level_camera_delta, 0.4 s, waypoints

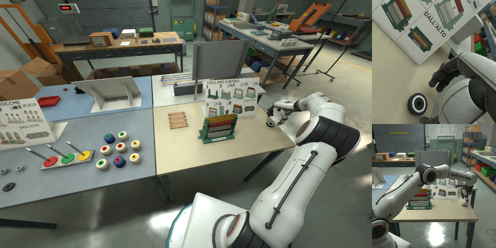R 649 648 635, 17 99 4, -21 0 98, 70, tips 21 21 176, 34 112 178, 9 112 178, -14 57 93, -30 56 84. Base. Camera 1543, 0 74 67, 100 0 0

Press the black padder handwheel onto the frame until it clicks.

R498509499500500499499t500500500i500500500m500500500r500500499l500500500 B500500500
